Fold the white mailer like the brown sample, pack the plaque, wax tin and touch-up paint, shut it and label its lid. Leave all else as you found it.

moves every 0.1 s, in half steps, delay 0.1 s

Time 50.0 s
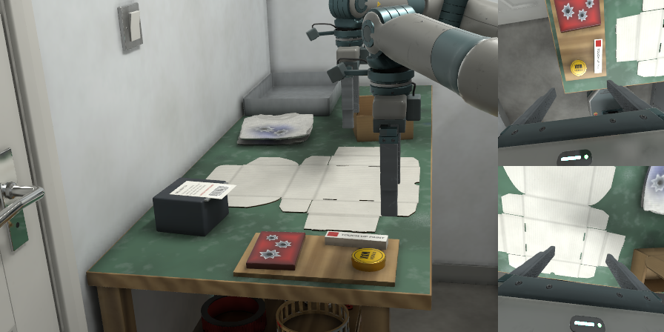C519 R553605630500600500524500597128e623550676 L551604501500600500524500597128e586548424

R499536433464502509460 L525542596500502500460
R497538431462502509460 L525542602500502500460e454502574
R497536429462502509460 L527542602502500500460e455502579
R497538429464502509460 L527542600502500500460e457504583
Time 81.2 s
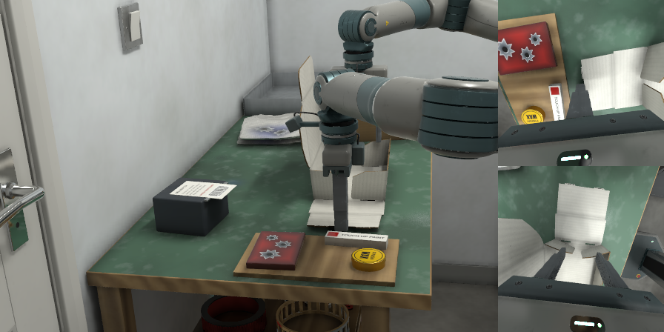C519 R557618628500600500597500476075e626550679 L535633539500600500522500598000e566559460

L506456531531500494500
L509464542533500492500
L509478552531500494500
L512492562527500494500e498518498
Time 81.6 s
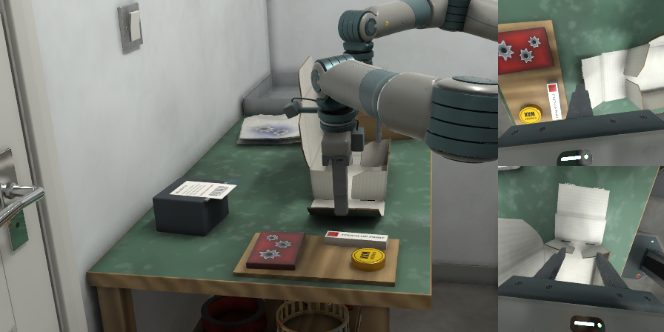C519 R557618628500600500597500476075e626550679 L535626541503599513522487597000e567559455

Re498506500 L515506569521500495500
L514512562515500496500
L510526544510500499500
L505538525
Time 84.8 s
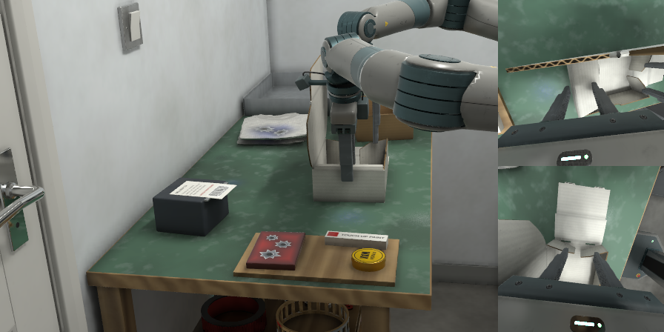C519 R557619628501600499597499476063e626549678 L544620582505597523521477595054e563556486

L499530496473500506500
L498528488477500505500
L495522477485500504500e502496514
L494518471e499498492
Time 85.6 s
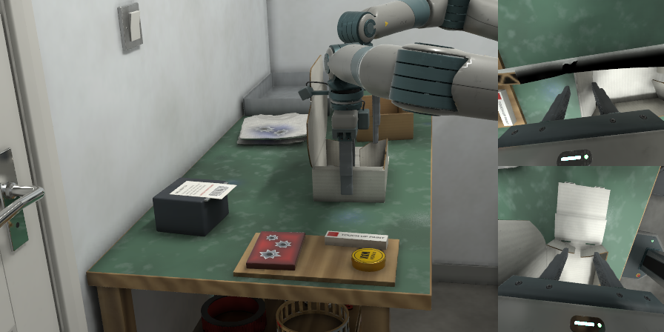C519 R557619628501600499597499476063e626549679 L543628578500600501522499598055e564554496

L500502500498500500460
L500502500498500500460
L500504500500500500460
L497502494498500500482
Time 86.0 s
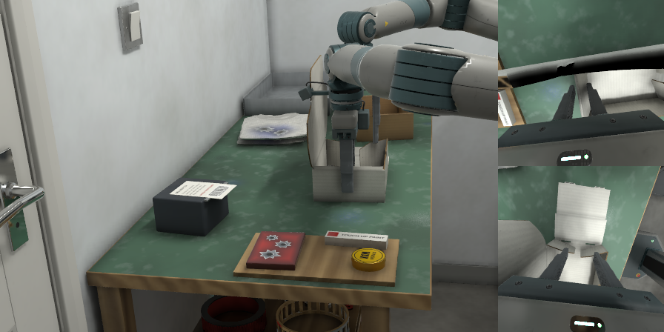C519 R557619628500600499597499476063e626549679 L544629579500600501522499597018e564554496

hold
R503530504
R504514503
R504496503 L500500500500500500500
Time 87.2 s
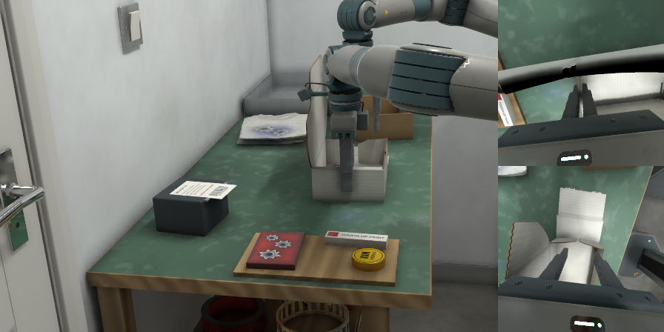C519 R558612629501600499597499476064e627546678 L543629578500600500522500598008e564554496

hold
R503498496 L503500496
L505500495
R503498496
R503498496 L503500496
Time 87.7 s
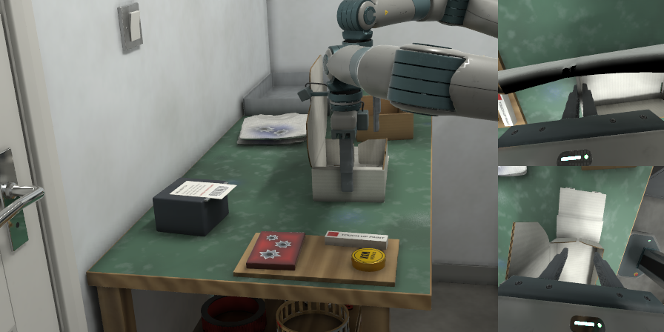C519 R558612629501600499597499476064e627546678 L543629578500600500522500598008e564554495

hold
hold
R504496472502472514460
R505494446502444529460
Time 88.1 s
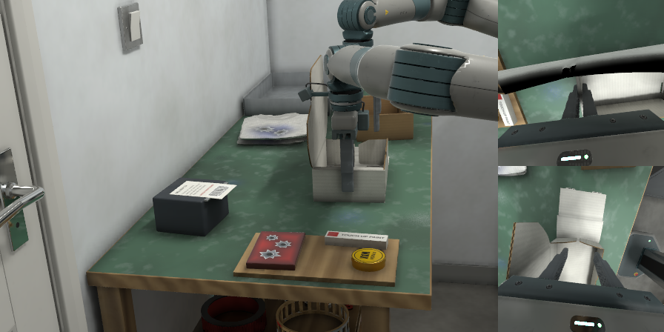C519 R558612628501600500597499477064e627546678 L543629577500600500522500598008e564554495

R508490426503424539460
R509488420503420541471
R509490418503418541500e518510519
R509490418504418543500e516512516
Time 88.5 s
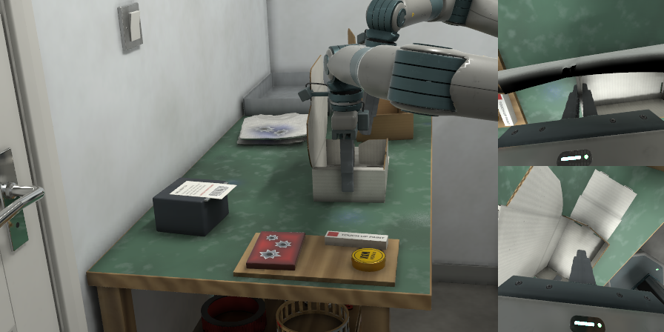C519 R559610616478598497595522521000e630547681 L543629577500600500522500598008e564554495

R507492420510422544500e509510509
R503494420518428547500
R499498421528432550500
R497498421531434553500
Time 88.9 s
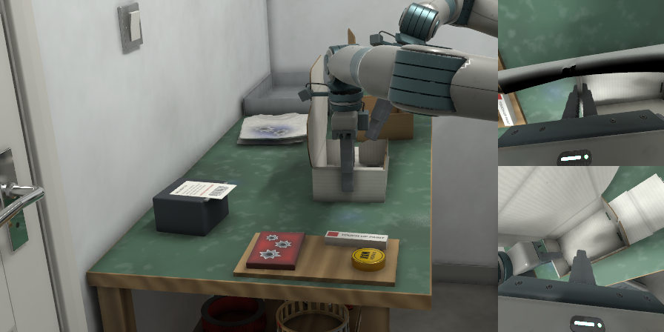C519 R559609602455589489565541564000e632548683 L543629577500600500522500598008e564554495

R497498421533436553500
R497498421533436553500
R497500421535436553500
R497502421532440551500
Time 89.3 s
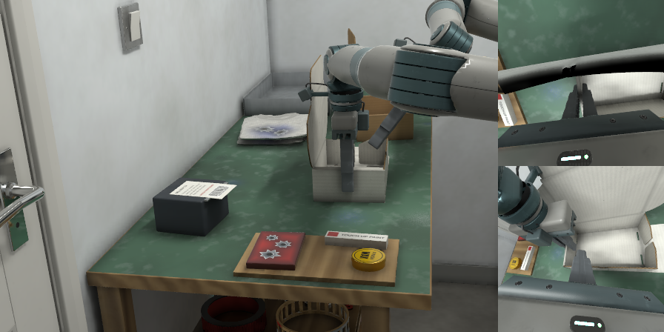C519 R558609588434573483519538590000e627550680 L543629577500600500522500598008e564554495

R491514432522458535500e467528475
R485530448e463534473 L502502498
R484544470503494506500e469538478 L502510498
R492552487 L502520498
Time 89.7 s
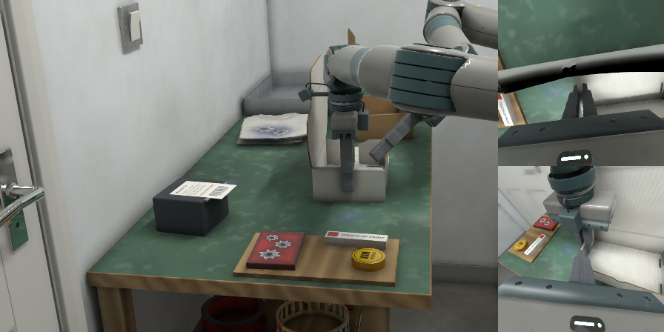C519 R556613577425562475491527596000e621555676 L543629577500600500522500598008e564554495

R499550496 L502532498
R500558498 L502544500
R500558498 L502546500
R501548496 L502540500
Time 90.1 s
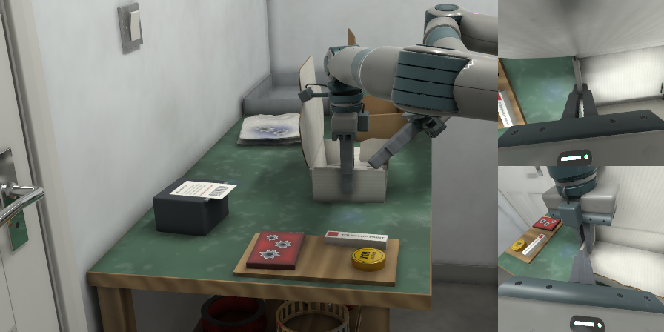C519 R556616576422557475489528596000e619561675 L543629577500600500522500597009e564555495

R501518496 L502526500
R501488496 L502512500
R501482496 L502508500
hold
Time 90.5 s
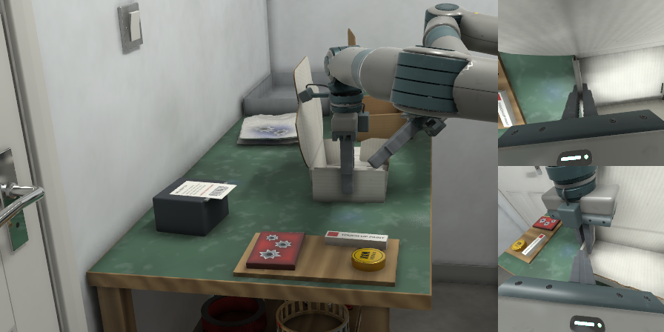C519 R556615576424560475490528596000e619560675 L543629577500600500522500597009e564555495

hold
hold
R502496500
hold
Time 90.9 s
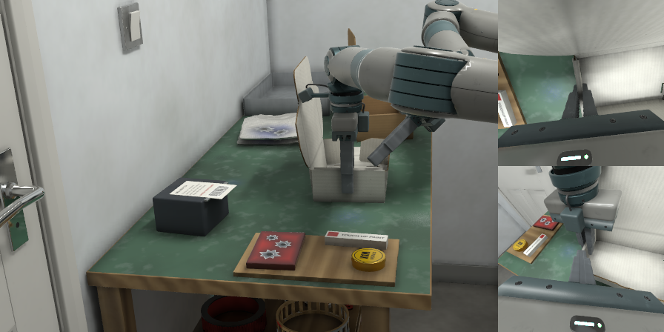C519 R556614576425561475490527596000e619557674 L543629577500600500522500598009e564555495

hold
R500498502
hold
hold
hold
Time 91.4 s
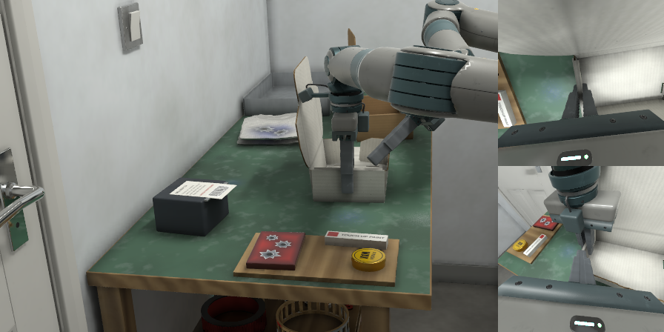C519 R555613576425561475491527596000e620557675 L543629577500600500522500598009e564555495

R500524500 L504514499
R502546500e492534499 L504522499
R502556500 L502534498
R501562496 L502546498
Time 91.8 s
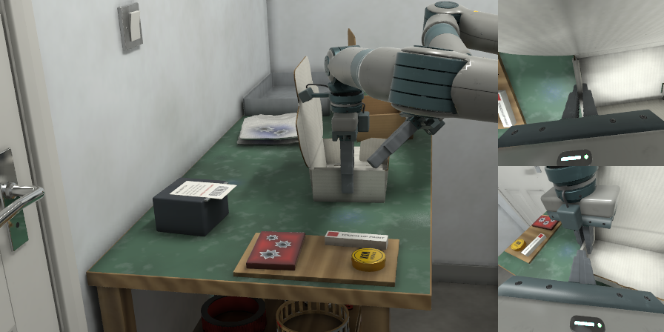C519 R555615576424560475491527596000e620559675 L543629577500600500522500598009e564555495

R500564498 L502552498
R500564498 L502554498
hold
R501554496 L502546498
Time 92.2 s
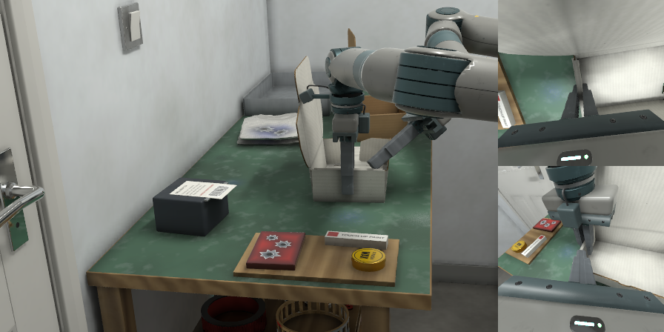C519 R556616577421555474489529595000e620563676 L543630578499600500522500598010e564556496

R501520496 L502530498
R501486496 L502514498
R501478496 L502512498
hold
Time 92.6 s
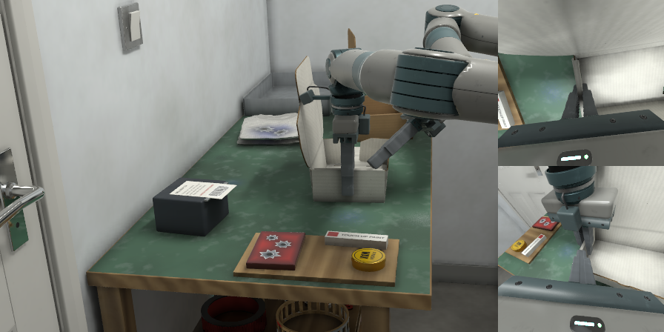C519 R555615577424559475490528595000e620561676 L543631577499600500522500598009e564556495

hold
hold
hold
R515488520e522484519 L502506498
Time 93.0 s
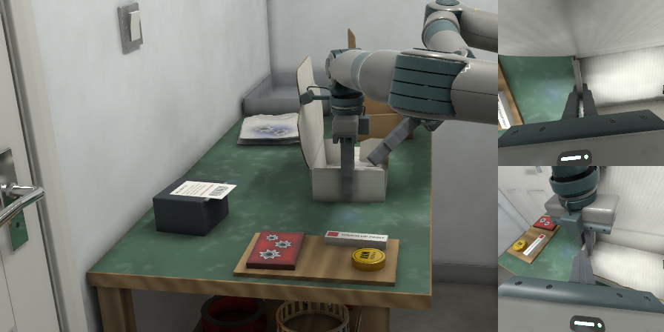C519 R555613576425561475491527596000e620557675 L543631577499600500522500597009e564556495

R526478544501500496500 L502500498
R524474576505506478500
R515476599508512459500
R511478611509518445500
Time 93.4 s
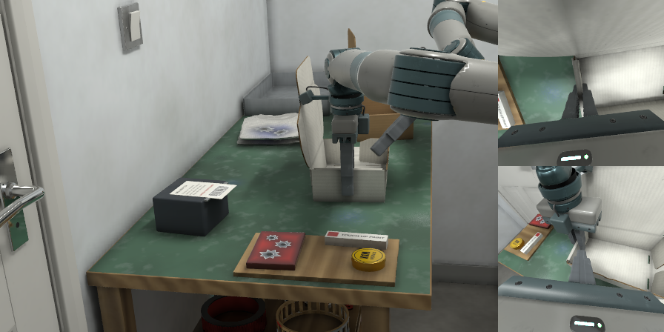C519 R559610586429567478494526596000e626552680 L543631577500600500522500598009e564555495

R515482611511520437500 L503500496
R529492601511522435500 L507500477500502500500
R541500586511522437500 L510500453500506500500
R548508581512520443500e499480490 L511500435500508500500
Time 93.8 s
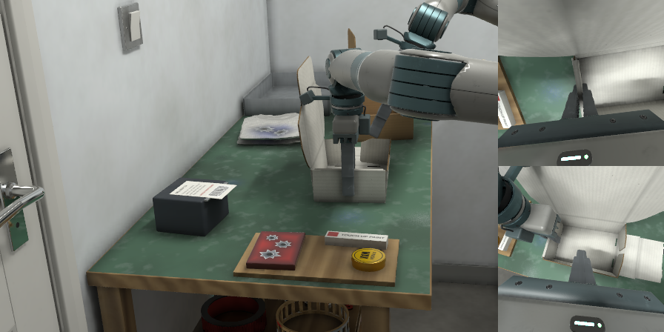C519 R562608606457589489515519597000e636540684 L544631576499600500523500597009e564555494

R547512587511516449500e504494501 L512500429500508498500
R540520604510512459500e516510516 L512500429498508498500
R535522618506506469500e530524532 L513500433498508498500
R530526625505504474500e535530537 L510506453
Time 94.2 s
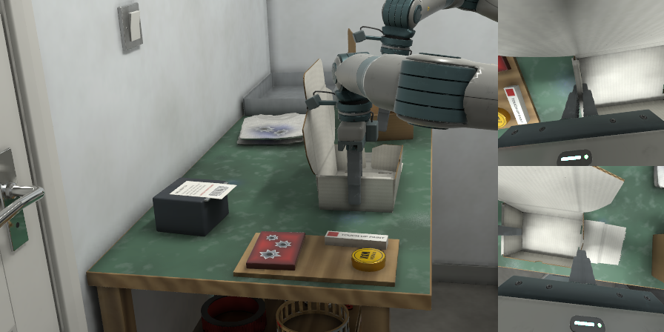C519 R569610622484599497528507596000e638538684 L545631563499600500528500596009e563555482

R526530625503502478500e535536537 L505512474
R523546616502500482500e532536533 L503512490
R520564606502500486500
R516588579
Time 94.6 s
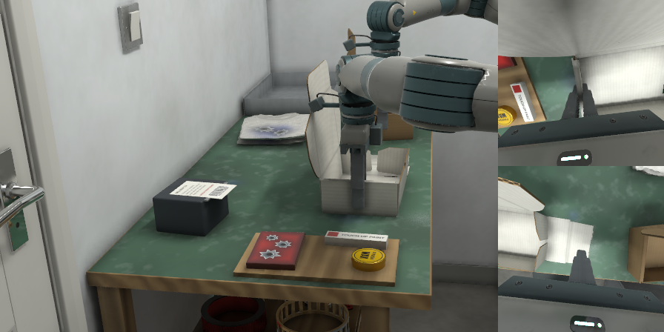C519 R574617644497600498529503596000e646544691 L546631559499600500530500595009e564555476

R510602548
R505580523
R503542506
R502510500502500500500
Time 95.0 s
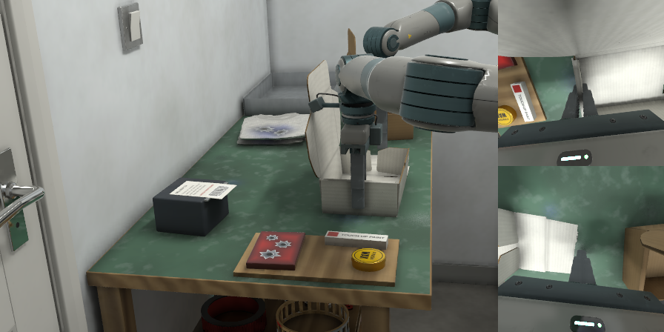C519 R575633653500600498529502596000e649553696 L546631559499600500530500595009e564555476

hold
hold
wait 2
R499498496
hold
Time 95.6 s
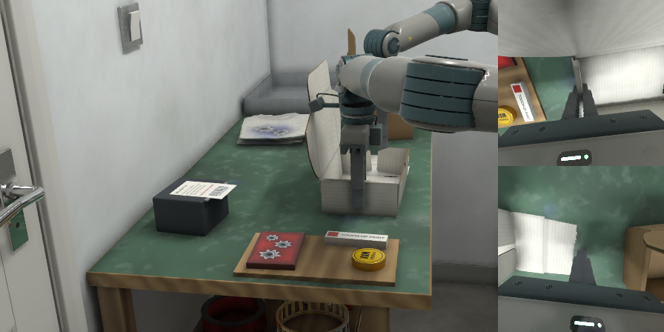C519 R575633653500600499529501596000e649554696 L546631559499600500530500595009e564555476

hold
R501498496
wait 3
R501508496
R501516492
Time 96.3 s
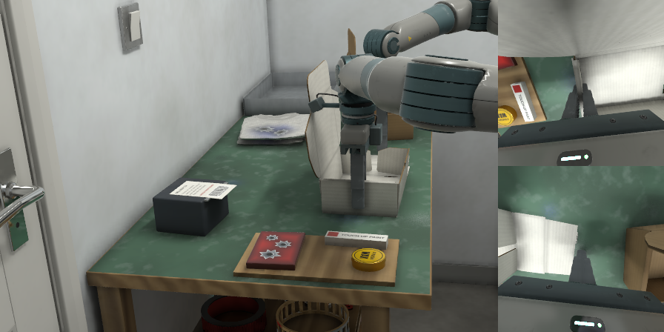C519 R575633653500600499529501596000e648554696 L546631559499600500530500595009e564555476

R498516486
R496506481
R496496485
R497490490
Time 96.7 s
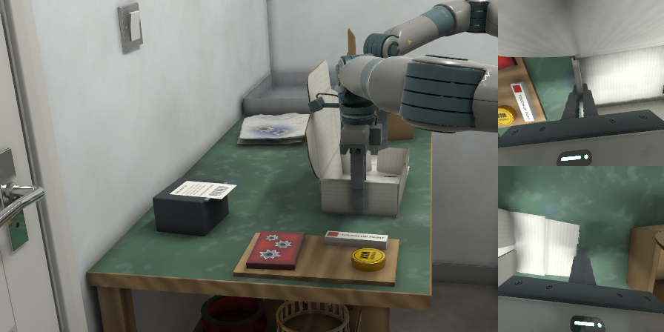C519 R575635651500600499530501596000e647554695 L546631559499600500530500595009e564555476

R497478492498500500500
R497466490496500501500e501484496
R496456485487500504500
R495452479479500507500
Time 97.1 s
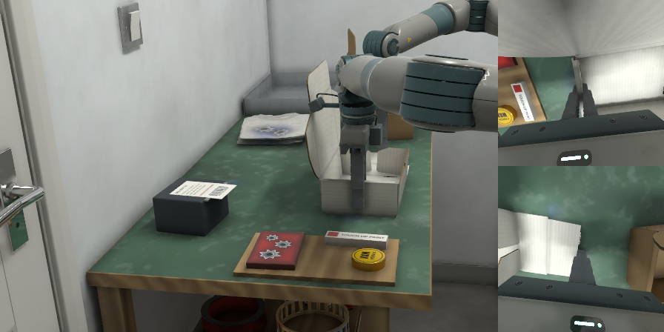C519 R575633651500600499530501595000e647553695 L546631559499600500530500596009e564555476

R492454471473500508500
R489462462468500510500
R484476451470500510500
R482488441475500509500
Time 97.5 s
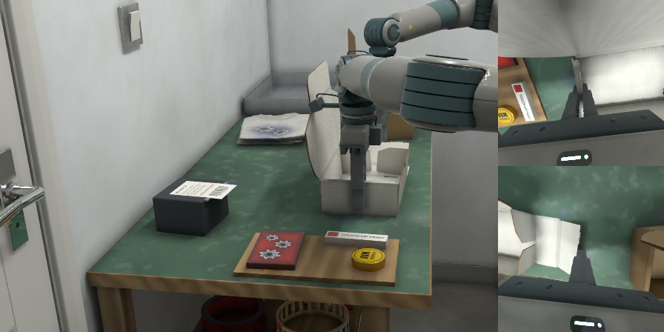C519 R574625647496599485529515594000e651553697 L546631559499600500530501596009e564555476

R481504433479500507500
R482512439485500504500e481512493
R487524458490500503500e483510494
R493536477
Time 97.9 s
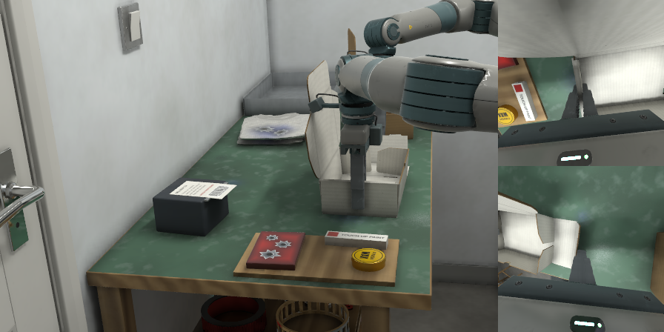C519 R570625637491596472528529591000e650556697 L546631559499600500530500596009e564555476

R499544492
R500544498
R500524498
R501500496
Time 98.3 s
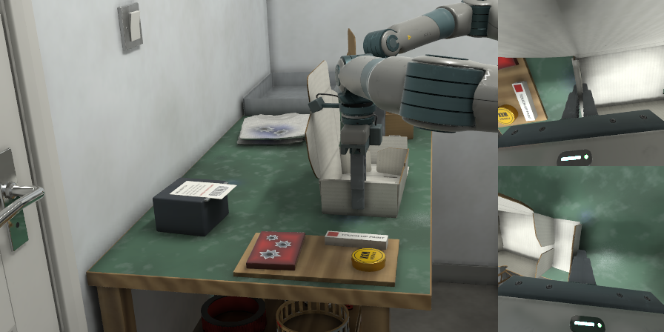C519 R570631635491595470528531591000e649558697 L546631559499600499530501596009e564555476

R499472492
R496456485
R493450477
R492448471
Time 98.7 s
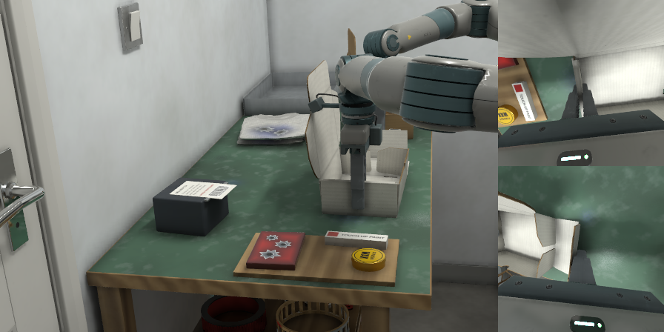C519 R569629634491595470528531591000e649558697 L546631559499600500529501596009e564555476

R489452462
R488456456
R486466452e469474476
R486472452
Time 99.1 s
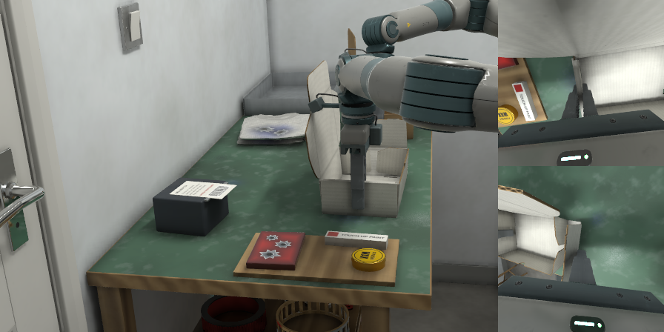C519 R568620629491595470528531591000e645553694 L546631559499600499529501596009e564555476

R489484464
hold
hold
hold
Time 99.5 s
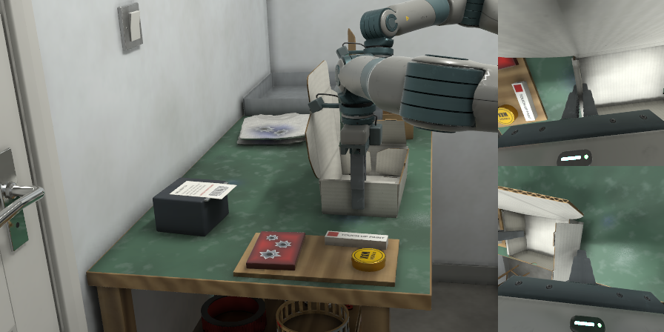C519 R566617623491595470528531591000e642550691 L546631559499600500530501596009e564555476

R500496500498500502540
R500490498496500501540
R493494477492500503540
R488502456490502503514
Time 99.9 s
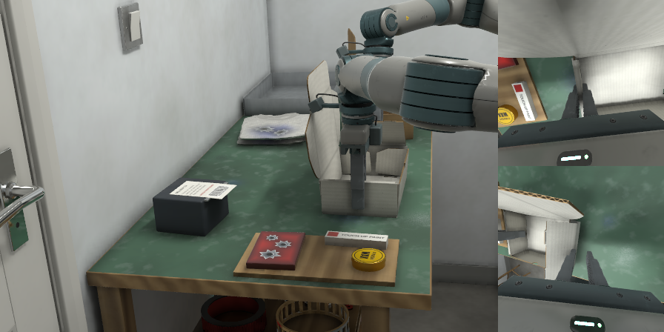C519 R566616622491595470528532591027e642550691 L546631559499600500529501596009e564555476

R483516445496500501500
R485522448504500501500
R486520452512500498500
R489518458521500493500e441472446
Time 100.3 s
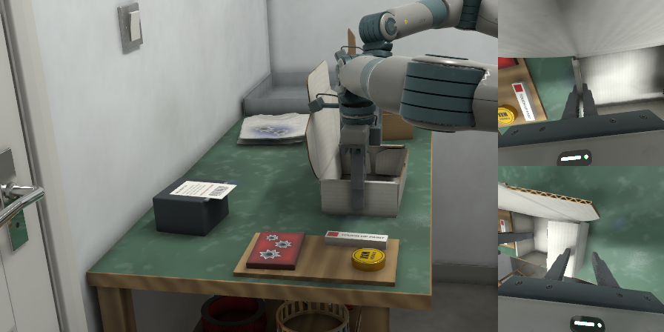C519 R563617615489594466528535589054e638551689 L546631559499600499529501596009e564555476

R492520469527500492500e438464437
R495522479532500490500
R498528488532500490500
R500530498529500492500
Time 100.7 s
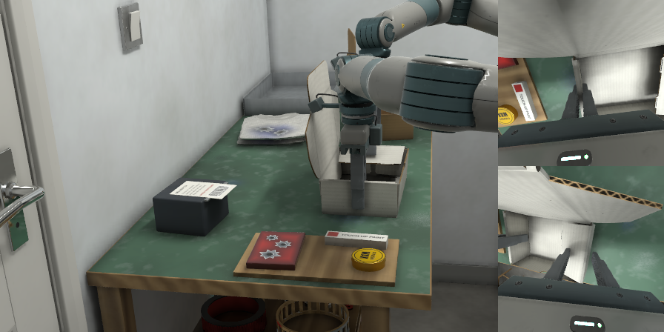C519 R562620609493597478529523593054e628546679 L546631559499600500529500596009e564555476

R503530506525500491500
R504528515523500493500
R507522521
R510516528
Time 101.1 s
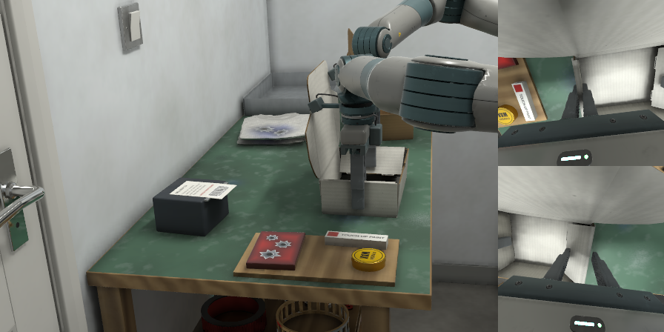C519 R562626609499600496530504595054e621543671 L546631559499600500529500596009e564555476

R509510523
hold
hold
R502498500502500500500
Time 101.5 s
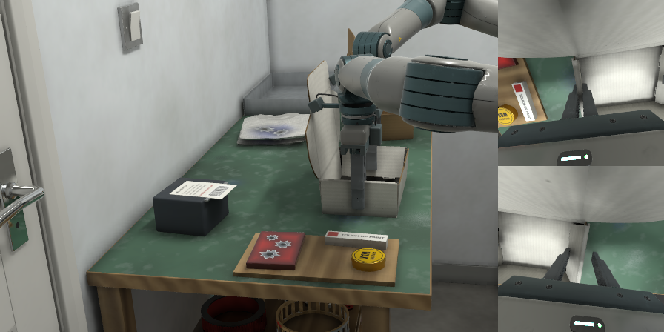C519 R563628613500600499530501595054e622544672 L546631559499600500529500596009e564555476

hold
hold
hold
R502500502500500498460
